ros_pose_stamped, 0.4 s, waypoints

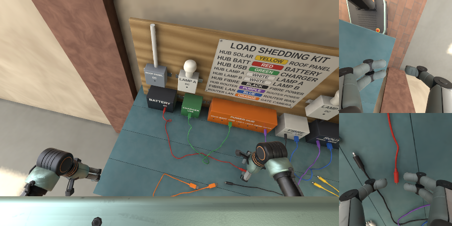R 301 -341 33, 0 0 -100, 89 -46 0, 31, tips 0 -25 130, 12 23 130, -12 24 131. L 257 342 78, 0 0 -100, -1 100 0, 36, tips 0 27 130, 12 -26 130, -12 -26 131. Base. Head 0 58. Camera 119 0 817, 52 0 -85, 0 -100 0
right_pose: {position: {x: 0.3015, y: -0.3413, z: 0.0332}, orientation: {x: -0.855, y: -0.519, z: 0.001, w: 0.000}}
right_gripper: {position: 0.0312}
right_thumb: {thumb_x: 0.0000, thumb_y: -0.0248, thumb_z: 0.1295}
right_index: {index_x: 0.0115, index_y: 0.0234, index_z: 0.1305}
right_middle: {middle_x: -0.0115, middle_y: 0.0237, middle_z: 0.1306}
left_pose: {position: {x: 0.2570, y: 0.3417, z: 0.0784}, orientation: {x: 0.004, y: -1.000, z: -0.001, w: 0.001}}
left_gripper: {position: 0.0358}
left_thumb: {thumb_x: 0.0000, thumb_y: 0.0269, thumb_z: 0.1298}
left_index: {index_x: 0.0115, index_y: -0.0259, index_z: 0.1304}
left_middle: {middle_x: -0.0115, middle_y: -0.0260, middle_z: 0.1306}
base: {forward: 0.0000, left: 0.0000, turn_left: 0.000}
head: {pan: 0.001, tilt: 1.020}

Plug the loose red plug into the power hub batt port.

right_pose: {position: {x: 0.2963, y: -0.3350, z: 0.0059}, orientation: {x: -0.860, y: -0.511, z: 0.002, w: 0.001}}
right_gripper: {position: 0.0229}
right_thumb: {thumb_x: 0.0000, thumb_y: -0.0220, thumb_z: 0.1295}
right_index: {index_x: 0.0115, index_y: 0.0195, index_z: 0.1305}
right_middle: {middle_x: -0.0115, middle_y: 0.0193, middle_z: 0.1306}
left_pose: {position: {x: 0.2570, y: 0.3420, z: 0.0783}, orientation: {x: 0.004, y: -1.000, z: -0.001, w: 0.001}}
left_gripper: {position: 0.0357}
left_thumb: {thumb_x: 0.0000, thumb_y: 0.0268, thumb_z: 0.1298}
left_index: {index_x: 0.0115, index_y: -0.0258, index_z: 0.1303}
left_middle: {middle_x: -0.0115, middle_y: -0.0267, middle_z: 0.1308}
base: {forward: 0.0000, left: 0.0002, turn_left: 0.000}
head: {pan: -0.001, tilt: 1.018}
